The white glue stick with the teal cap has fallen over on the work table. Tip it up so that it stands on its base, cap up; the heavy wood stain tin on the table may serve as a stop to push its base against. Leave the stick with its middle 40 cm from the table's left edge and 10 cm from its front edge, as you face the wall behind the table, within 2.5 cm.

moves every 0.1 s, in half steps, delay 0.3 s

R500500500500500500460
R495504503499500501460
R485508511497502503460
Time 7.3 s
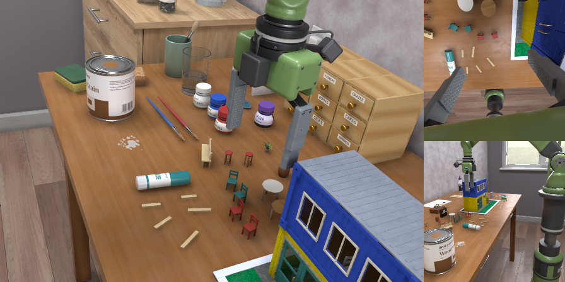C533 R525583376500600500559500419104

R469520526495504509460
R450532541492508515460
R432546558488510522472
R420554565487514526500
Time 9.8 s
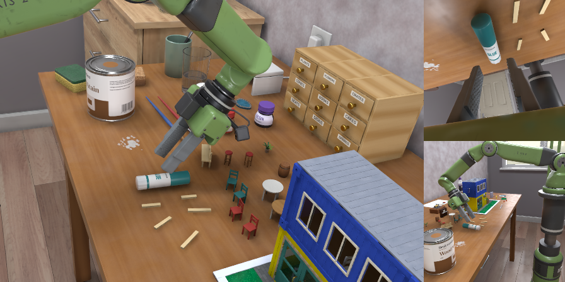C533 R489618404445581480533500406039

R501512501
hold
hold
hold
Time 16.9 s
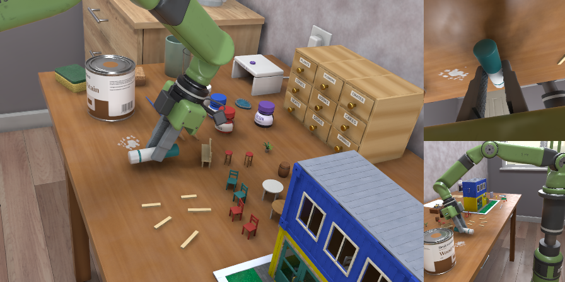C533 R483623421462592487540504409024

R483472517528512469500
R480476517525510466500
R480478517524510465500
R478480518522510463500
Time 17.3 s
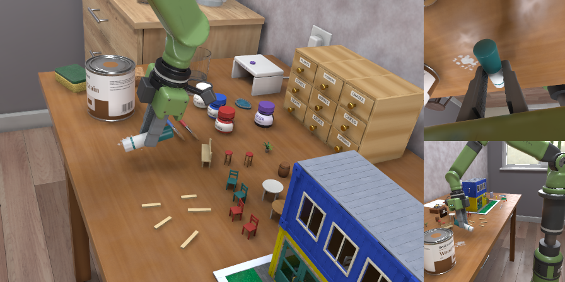C533 R480617424477597506536514408024

R480482517519510464500
R478484518518506462500
R480484517519504461500
R480486517518502459500
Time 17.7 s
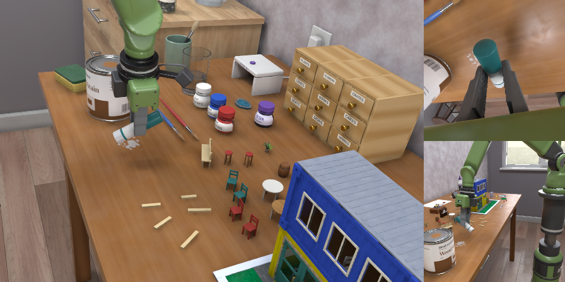C533 R476613427501598522533520408024

R483486517516500458500
R484488515512498457500
R485488514512496457500
R487490512510494458500
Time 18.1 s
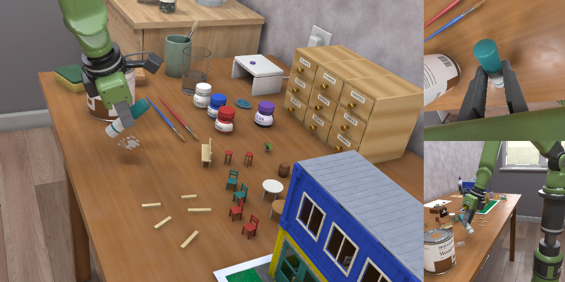C533 R472610430529589534537522410024

R489492512510492458500
R489492512508490459500
R492494509506490457500
R495494509506490457500
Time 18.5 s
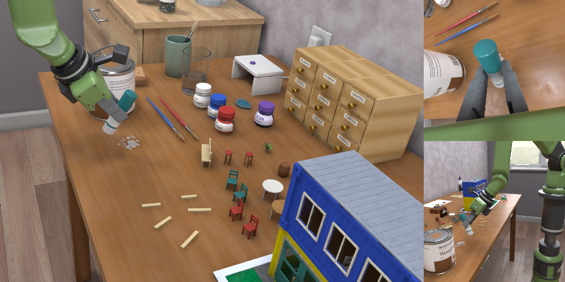C533 R469608432549577540544518412024

R497496506505490459500
R497496506505490464500
R499496504503492473500
R500496503502496483500
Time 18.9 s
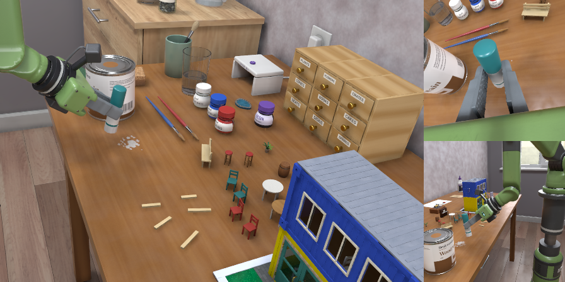C533 R468607434565559547553508416024

hold
hold
hold
R500512500
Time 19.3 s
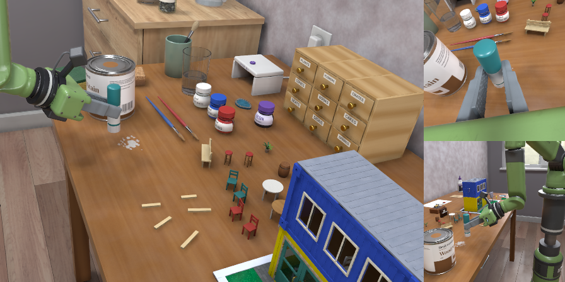C533 R467606435572547551558500418024

R500524500
R500536500
R500538500
R500536500
R500530500
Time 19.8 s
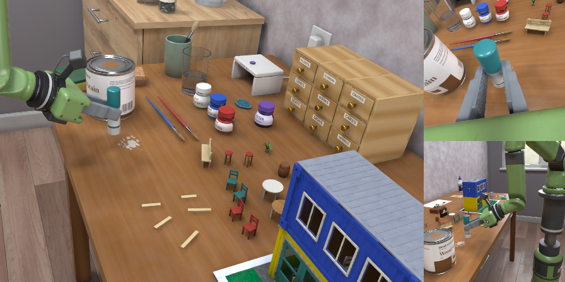C533 R467609435572547551558500418024

R500520500
R500512500
R500506500
hold
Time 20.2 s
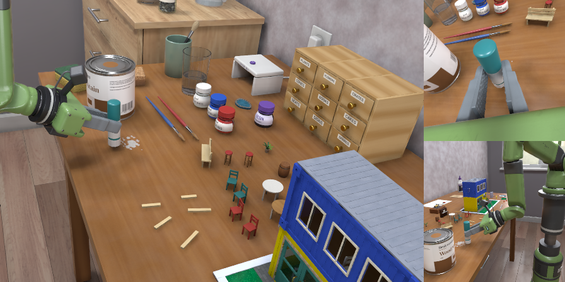C533 R467615435572547551558500418024

hold
R500502500500502500540
R500502500500502500540
R500502500500500500540
R500500500500500500540
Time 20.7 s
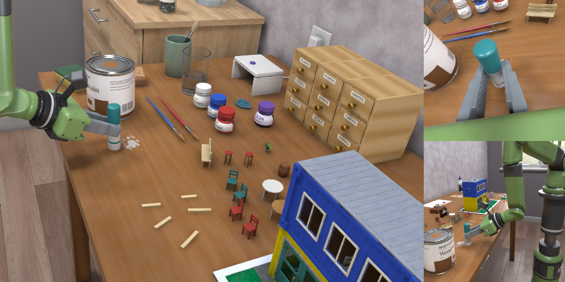C533 R467617435572547551558500418024

R500500500500500500536
hold
hold
hold
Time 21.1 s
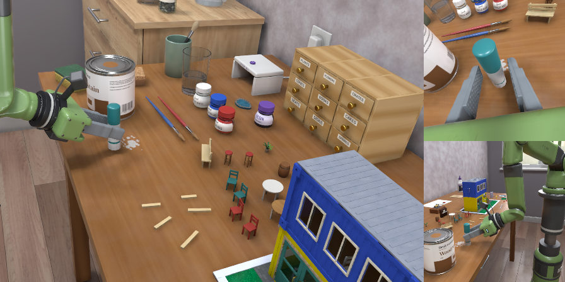C533 R467617435573547551557500418048

R496492496
R487480491
R475456483
R463428475
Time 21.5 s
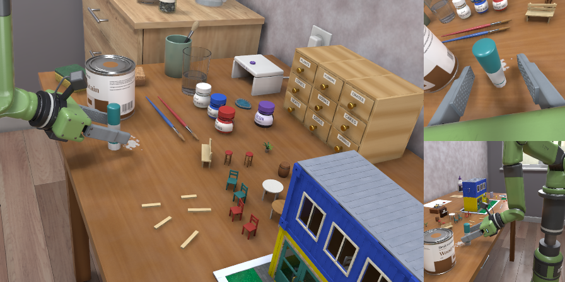C533 R467617435573547550557500418071

R460404472
R465388476
R476396484
R487418491
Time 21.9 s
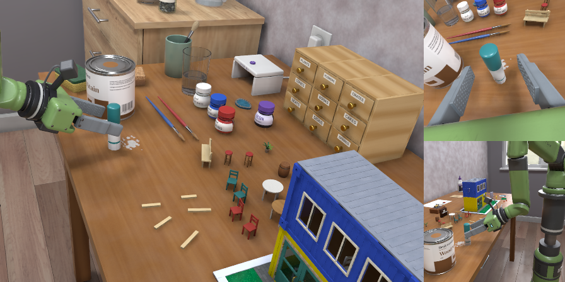C533 R463610432573547550557500418071

R494448495500500500500
hold
hold
R500500500
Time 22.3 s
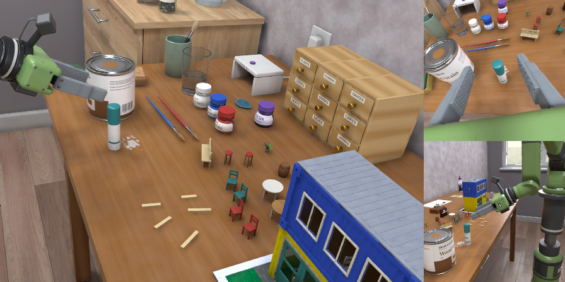C533 R458589428572547550557500418071

hold
hold
hold
hold
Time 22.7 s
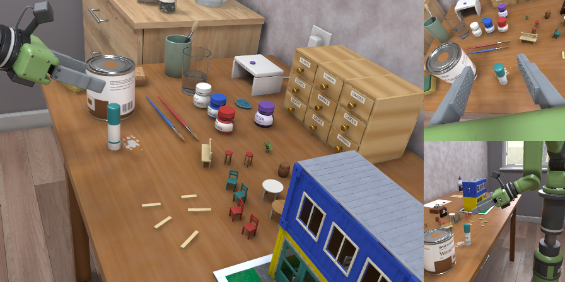C533 R457587428572547550557500418071

hold
hold
hold
hold
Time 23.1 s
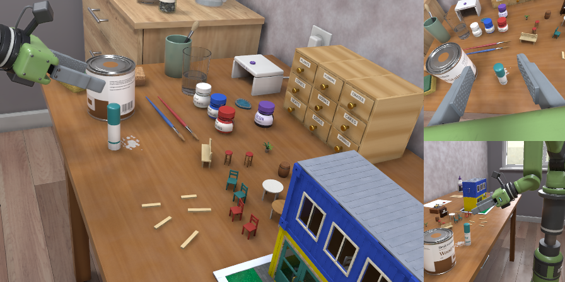C533 R457587428572547551557500418071

hold
hold
hold
hold
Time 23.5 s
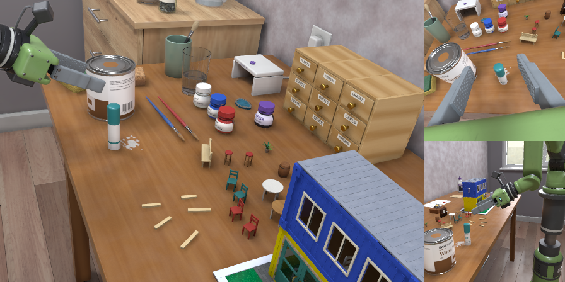C533 R457587428572547551557500418071

done
